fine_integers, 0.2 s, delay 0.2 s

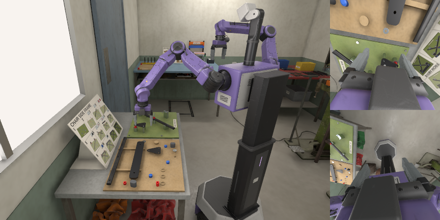R 356 -38 464, 0 0 -100, 0 -100 0, 94. L 274 596 118, 1 0 -100, 48 88 1, 88. Base. Camera -743 992 702, 80 -43 -41, -47 -88 1
35614,-3785,46366,-31414,1,11,9400,27403,59649,11777,7746,30381,89,8751,0,0,0

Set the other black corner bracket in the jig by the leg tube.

35655,-3740,46365,-31414,1,7,9400,15930,60521,8030,7738,30444,41,8751,3,-3,-6
